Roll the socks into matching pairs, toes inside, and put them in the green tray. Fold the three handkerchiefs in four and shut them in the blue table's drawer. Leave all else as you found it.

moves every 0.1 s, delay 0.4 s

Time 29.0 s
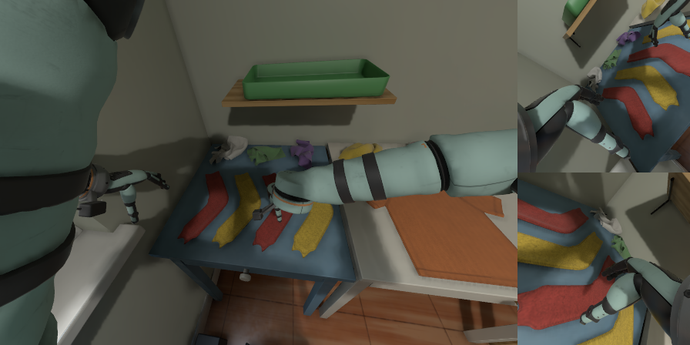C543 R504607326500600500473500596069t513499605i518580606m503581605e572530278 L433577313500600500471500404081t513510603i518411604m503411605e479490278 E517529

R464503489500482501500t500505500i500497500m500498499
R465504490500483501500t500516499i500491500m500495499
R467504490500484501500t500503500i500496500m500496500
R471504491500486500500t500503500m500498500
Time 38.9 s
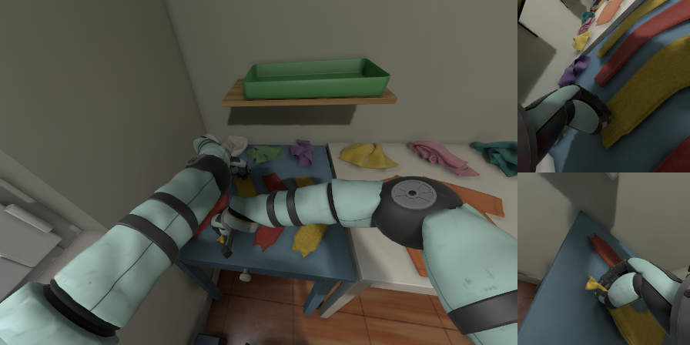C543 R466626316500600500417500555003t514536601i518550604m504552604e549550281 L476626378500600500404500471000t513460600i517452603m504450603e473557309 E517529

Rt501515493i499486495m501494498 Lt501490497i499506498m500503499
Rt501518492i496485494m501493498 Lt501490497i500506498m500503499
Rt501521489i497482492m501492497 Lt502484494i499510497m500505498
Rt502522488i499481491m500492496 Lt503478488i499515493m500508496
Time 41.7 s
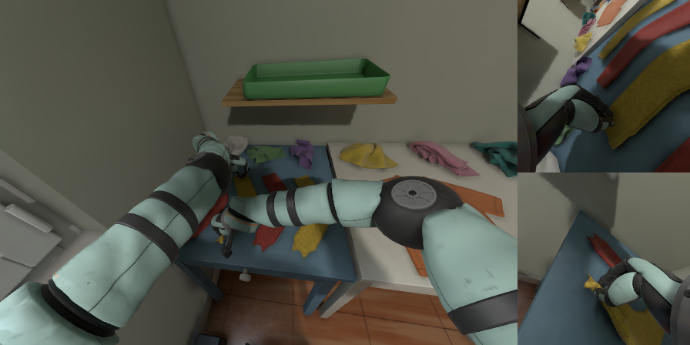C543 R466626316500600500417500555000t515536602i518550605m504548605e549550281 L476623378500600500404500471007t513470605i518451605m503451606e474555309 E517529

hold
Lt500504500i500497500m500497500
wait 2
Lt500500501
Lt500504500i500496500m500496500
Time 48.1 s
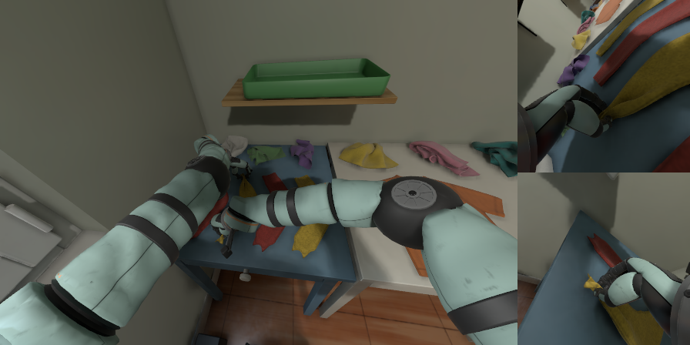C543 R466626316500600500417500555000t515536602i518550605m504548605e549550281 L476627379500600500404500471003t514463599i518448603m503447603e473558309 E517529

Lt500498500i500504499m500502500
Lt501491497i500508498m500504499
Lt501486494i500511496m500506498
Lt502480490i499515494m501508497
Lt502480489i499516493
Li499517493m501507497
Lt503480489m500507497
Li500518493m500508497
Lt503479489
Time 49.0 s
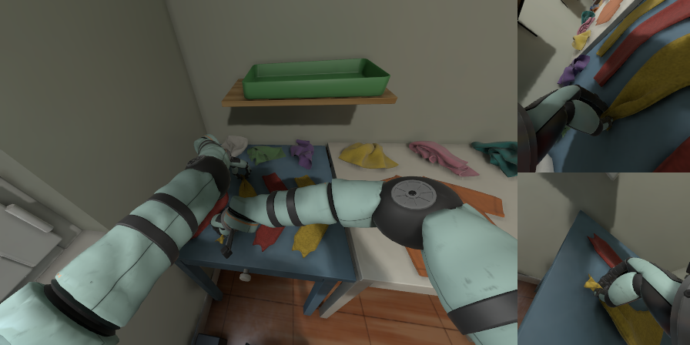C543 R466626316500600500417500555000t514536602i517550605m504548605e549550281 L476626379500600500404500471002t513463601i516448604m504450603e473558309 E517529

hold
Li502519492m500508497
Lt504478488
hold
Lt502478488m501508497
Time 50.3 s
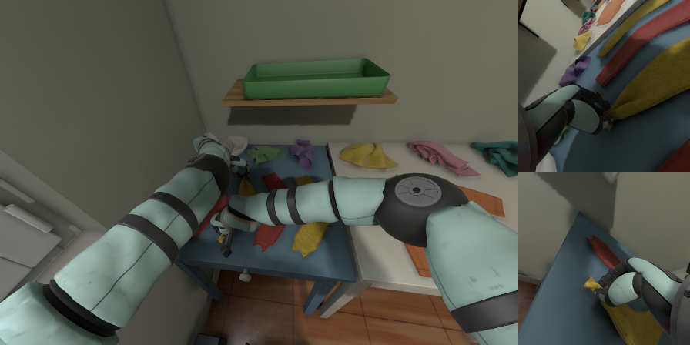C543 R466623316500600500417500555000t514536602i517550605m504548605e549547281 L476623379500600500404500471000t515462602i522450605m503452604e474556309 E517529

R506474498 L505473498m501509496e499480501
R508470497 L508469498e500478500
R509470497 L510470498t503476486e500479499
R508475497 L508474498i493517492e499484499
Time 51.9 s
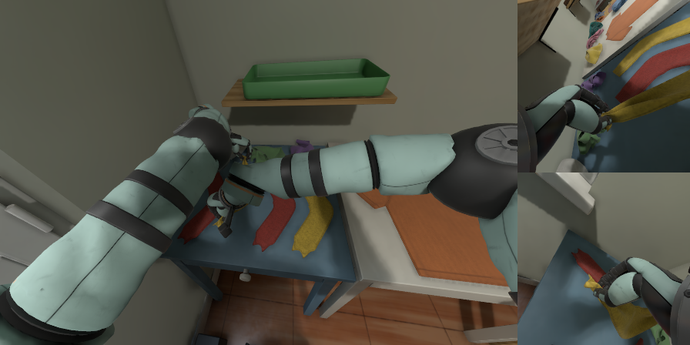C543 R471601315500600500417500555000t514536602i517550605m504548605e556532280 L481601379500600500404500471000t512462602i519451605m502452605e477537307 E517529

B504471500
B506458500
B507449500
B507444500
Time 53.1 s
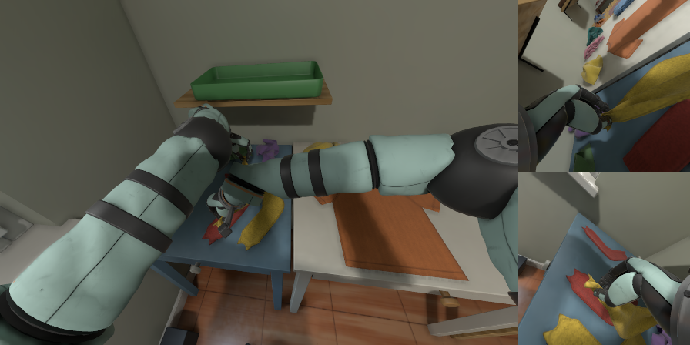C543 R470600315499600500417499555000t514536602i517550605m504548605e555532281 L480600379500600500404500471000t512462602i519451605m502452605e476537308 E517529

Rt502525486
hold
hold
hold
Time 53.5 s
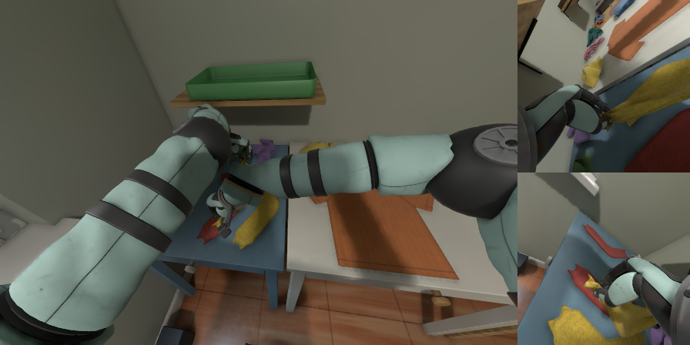C543 R471601315500600500417500555000t514536603i517550605m504548605e557532280 L481601378500600500404500471000t512462602i519451605m502452605e478537307 E517529

hold
hold
hold
hold
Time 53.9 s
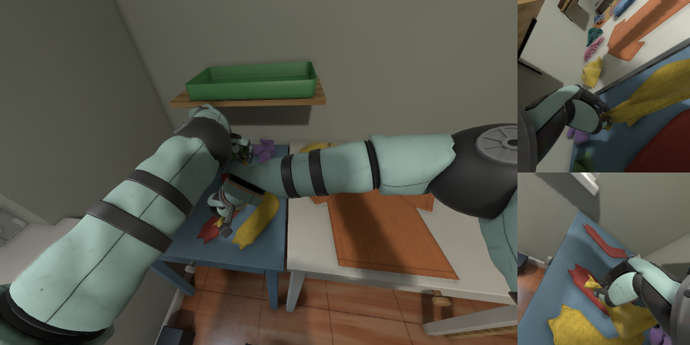C543 R471601315500600500417500555000t514536602i517550605m504548605e556532280 L480601378500600500404500471000t512462602i519451605m502452605e477537307 E517529

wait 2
R506500497 L505499497
R512501496 L512501495
R520503494 L520503493
R526505493 L526504492e516513493
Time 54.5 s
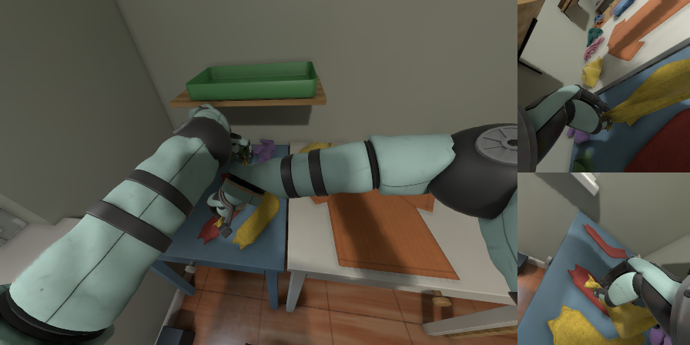C543 R471601315500600500417500555000t514536602i517550605m504548605e556532280 L480601378500600500404500471000t512462602i519451605m502452605e477537307 E517529

R528507492 L527506492
R527508492 L527508492
R522508494 L522508493
R516508496 L515508494
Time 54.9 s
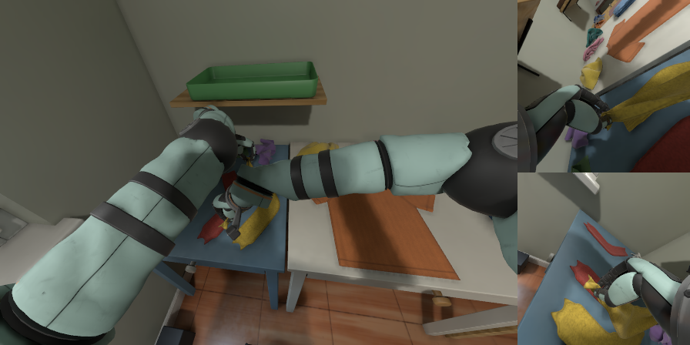C543 R477602314500600500417500555000t514536602i517550605m504548605e564532280 L487602377500600500404500471000t512462602i519451605m502452605e483539305 E517529

R508509498 L507508497
R501509499 L501508499
R496510500 L497509500
R494511500 L494510501
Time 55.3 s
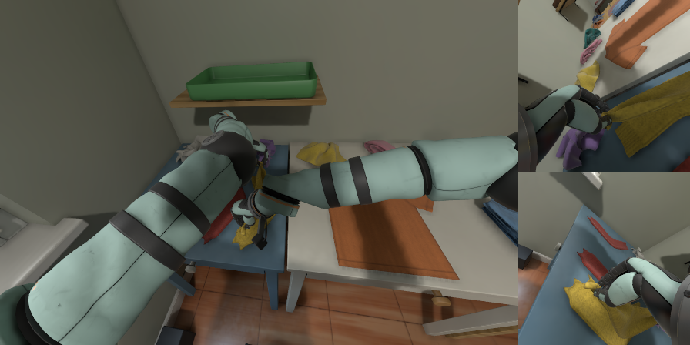C543 R488606312499600500417499555000t514536602i517550605m504548605e572533279 L497606374500600500404500471000t512462602i519451605m502452605e488542302 E517529

R494511501 L493511501
R494511500 L494511501
R495511500 L494510501e493516504
R495511500 L495510500e494517503
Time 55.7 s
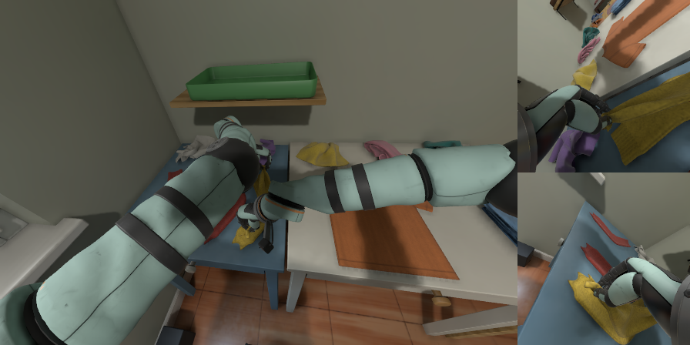C543 R488611312500600500417500555000t514536602i517550605m504548605e571536280 L498611375500600500404500471000t512462602i519451605m502452605e487545303 E517529

R496511500 L496511500
R496511500 L496511500
R496511500 L496511500
R497510500 L496510500
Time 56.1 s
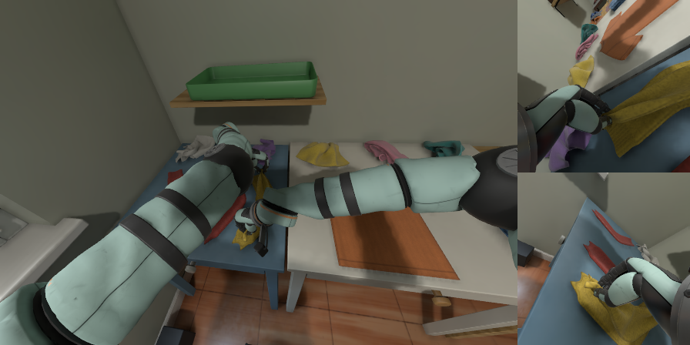C543 R485617313500600500417500555000t514536602i517550605m504548605e568541281 L495617376500600500404500471000t512462602i519451605m502452605e485551304 E517529

R498508499 L497507499
R499505499 L499504498
R500501499 L500501498
R500499499
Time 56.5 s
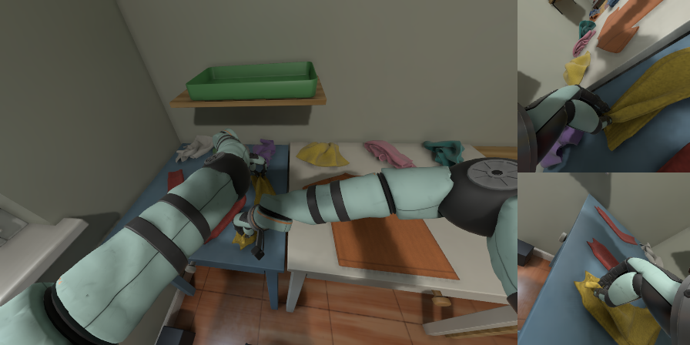C543 R484622313500600500417500555000t514536602i517550605m504548605e566545281 L493622376500600500404500471000t512462602i519451605m502452605e482555305 E517529

hold
hold
hold
hold
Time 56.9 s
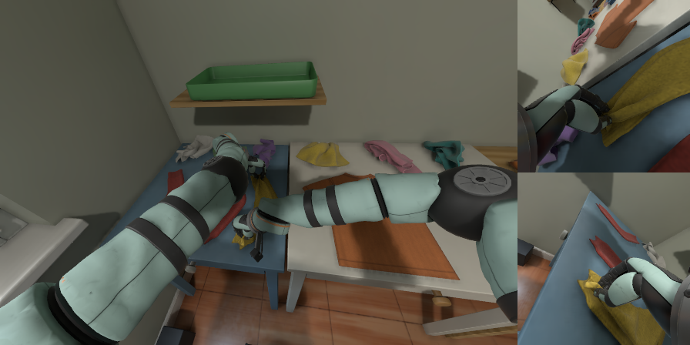C543 R483625314500600500417500555000t514536602i517550605m504548605e565546281 L493625377500600500404500471000t512462602i519451605m502452605e482556305 E517529

hold
Rt502524487 Lt505476487
Rt501516493i500485494m500493498 Lt503485493i498514494m501507497
Rt499501499i501495498m500499499 Lt502501500i499504499m501501500
Rt498493502i501501500m500502501 Lt501509502i499499500m501498500
Rt498492502m500503500 Lt501510502i499499500m501497500
Rt498492502 Lt501509502i499498500
Rt499493501i500504500m500504500 Lt501508501i500496500m500496500
Rt500496500 Lt500504500
hold
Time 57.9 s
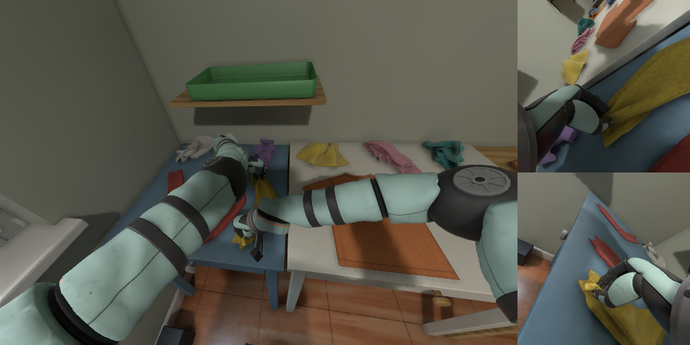C543 R483625314500600500417500555007t513531604i518550605m503550605e565546281 L493625377500600500404500471007t512469604i518450605m503450605e482556305 E517529

hold
Rt500498500i500503500m500503500 Lt500503500i500496500m500496500
Rt500497500i500504500m500504500
Rt500497500i500503500
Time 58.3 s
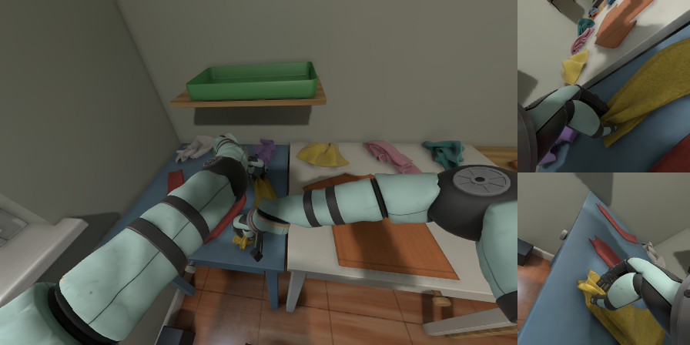C543 R483625314500600500417500555016t512525605i518553605m503553605e565546281 L493625377500600500404500471017t513476605i518447605m503447605e482556305 E517529

hold
hold
hold
Rt500497500i500503500m500503500 Lt500504500i500497500m500497500
Rt500496500i500504500m500504500 Lm500496500
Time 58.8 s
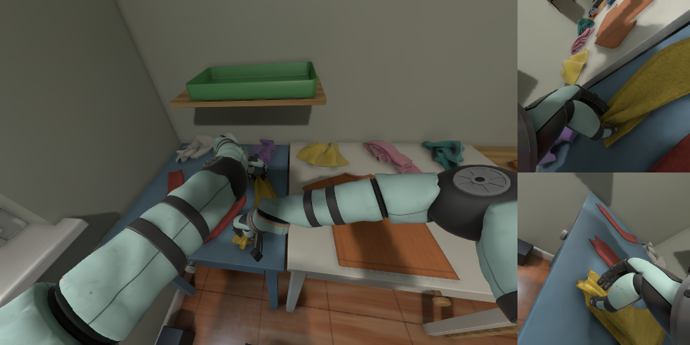C543 R483625314500600500417500555023t512522605i518557605m503557605e565546281 L493625377500600500404500471023t513478604i518443605m503443605e482556305 E517529

Rm500503500 Li500497500
hold
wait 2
Rt500497500i500503500m500503500 Lt500504500i500497500m500497500
hold
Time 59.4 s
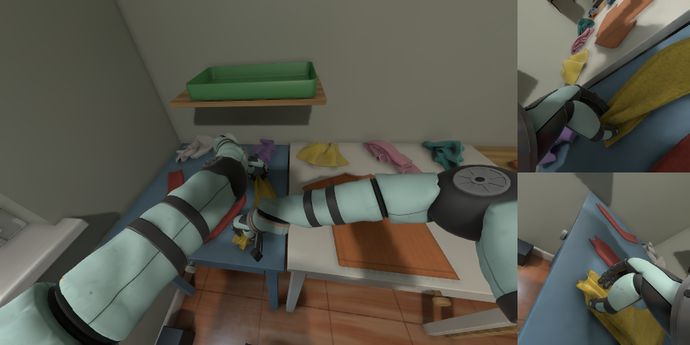C543 R483625314500600500417500555031t512518605i518561605m503561605e565546281 L493625377500600500404500471031t512482604i518439605m503439605e482556305 E517529

Rm500503500 Li500497500
hold
Rt501497500i500502500m500503500 Lt500503500i500497500m500497500
Rt501496500i500503500m500503500 Li500497500
hold
Rt500498500
R501498498t500497500i500503500m500503500 L500496499t500503500i500497500m500497500
R501495498500501500500 L499493499
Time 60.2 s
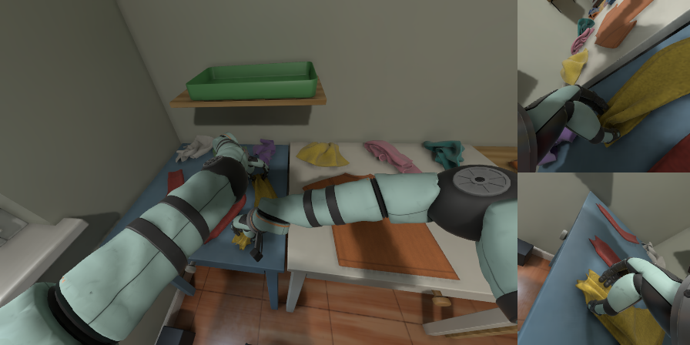C543 R483625314500600500417500555038t513514605i518565605m503565605e565546281 L493625377500600500404500471039t512487604i518435605m503435605e482556305 E517529

R500491497500502500500t500497500i500503500m500503500 L498488498t501503500i500497500m500497500
R500485496500504500500t500497500i500503500m500503500 L497480498t501503500i500497500m500497500
R501480496500505500500t500497500i500503500m500503500 L495474498t500503500i500497500m500497500
R502480497500506500500 L493474498
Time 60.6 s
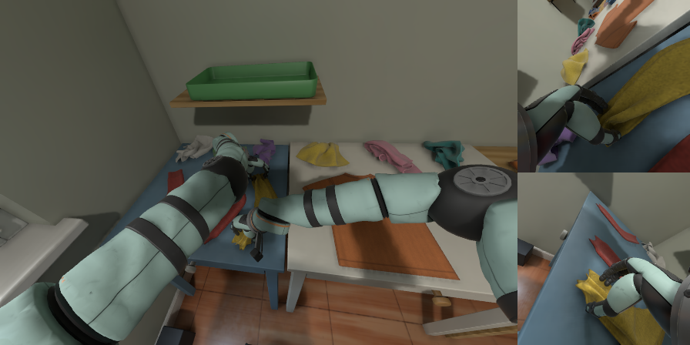C543 R483624314500600500417500556046t513510605i518568605m503569605e565546281 L492624377500600500404500471046t512489604i518432605m503431605e482555305 E517529

R503481497500509500500 L490476498
R506481497501512500500 L483476499t500501500
R509482496500514500500 L477476500
R510482495500514500500 L475478500
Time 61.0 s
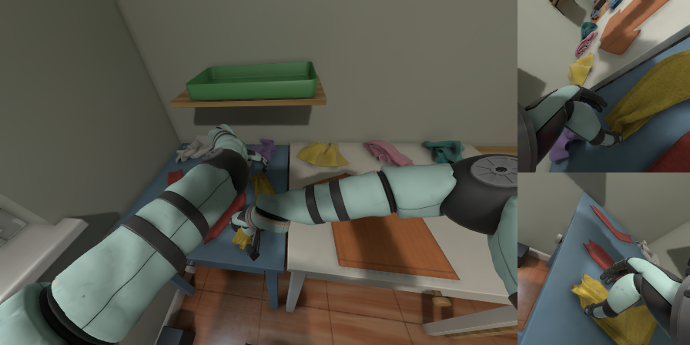C543 R483617313500600500421500562052t513507605i518571605m503572605e566541281 L490615377500600500404500471052t513492605i518428605m503428605e483550305 E517529

R510484496500514500500 L475481500
R507489497500511500500 L481485500
R505492497500507499500 L487490500
L494495499
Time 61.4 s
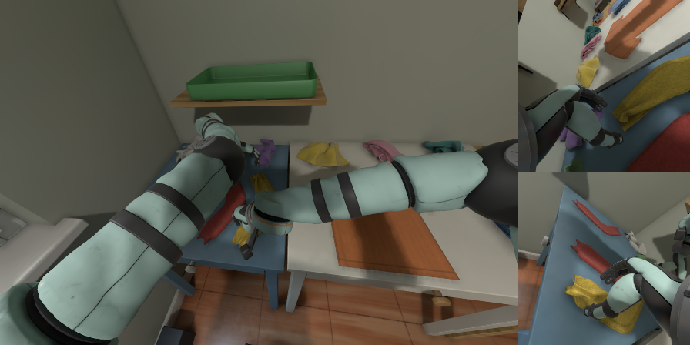C543 R486610312500600500433499574053t513507605i518572605m503572605e568537280 L482606377500600500404500471053t513493605i518428605m503428605e482545306 E517529

R501498499500501500500 L499497499
hold
hold
hold
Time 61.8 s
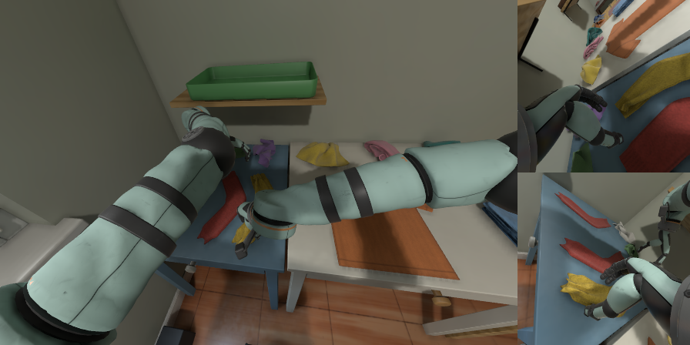C543 R489606311500600500445500583053t513507605i518572605m503572605e569532279 L475601378500600500404500471053t513493605i518428605m503428605e478542308 E517529

hold
B499506505
B498519517
R497499499 B496534531
B494544539
B493547541
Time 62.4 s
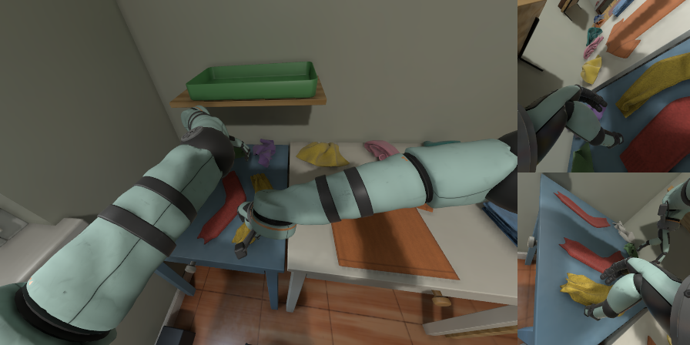C543 R489606311500600500445500583053t513507605i518572605m503572605e568532280 L475601378500600500404500471053t513493605i518428605m503428605e476542308 E517529

B494542537
B496529526
B498513512
hold
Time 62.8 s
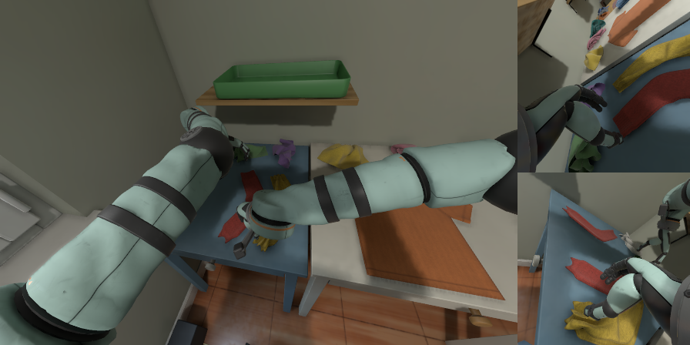C543 R488606311500600500445500583053t513507605i518572605m503572605e565532281 L474601378500600500404500471053t513493605i518428605m503428605e473542308 E517529

hold
hold
hold
hold
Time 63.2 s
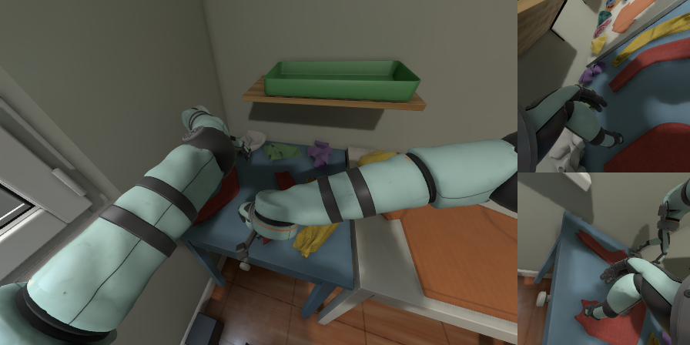C543 R491606311500600500445500583053t513507605i518572605m503572605e573532279 L477601378501600500404500472053t513493605i518428605m503428605e481542307 E517529

hold
hold
hold
hold
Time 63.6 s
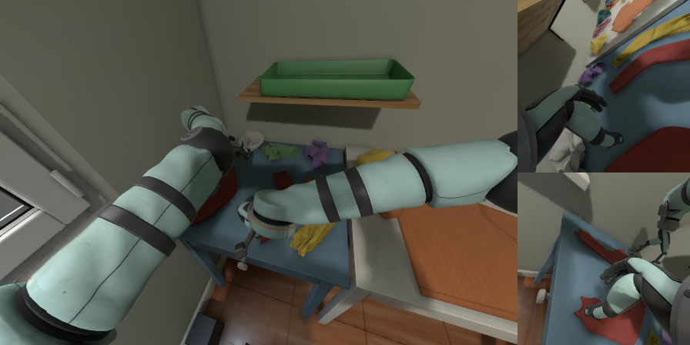C543 R489606311500600500445500583053t513507605i518572605m503572605e569532279 L475601378500600500404500471053t513493605i518428605m503428605e477542308 E517529

R502499499500502500500 L500498498500501500500
R505499499500504500500t500501500i500499500 L500498497500502500500
R509499498500507500500m500499500 L501498495500503500500
R513499498500511500500 L502498494500505500500
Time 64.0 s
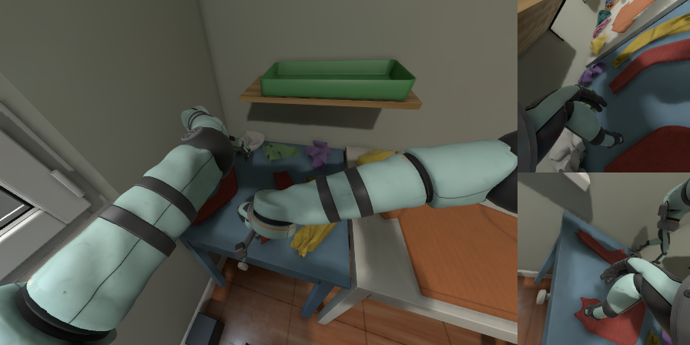C543 R489606311500600500445500583053t513507605i518572605m503572605e569532279 L475601378500600500404500471053t513493605i518428605m503428605e477542308 E517529

R516500498500514500500 L502498494500507500500
R519500497500516500500 L502498493500508500500
R520500497500517500500t500505500i500497500m500498500 L502498492500508500500
R520501497500518499500t500502500i500498500 L502498492500509500500
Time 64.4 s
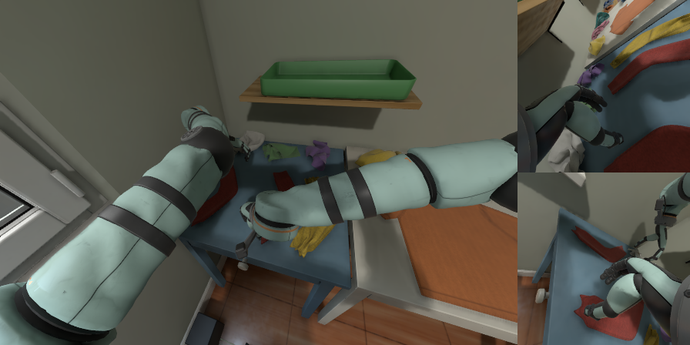C543 R492606311500600500452500588052t513508605i518571605m503572605e571532279 L475601377500600500403500475053t513493605i518428605m503428605e478542308 E517529

R521501497500519499500t500506500i500496500m500498500 L502498492500509500500
R520501497500519500500t500499500i500499500 L502498492501509500500
R519501496500518500500t500499500m500499500 L502498492501509500500
R518502496500517499500t500499500m500499500 L503498492500509500500
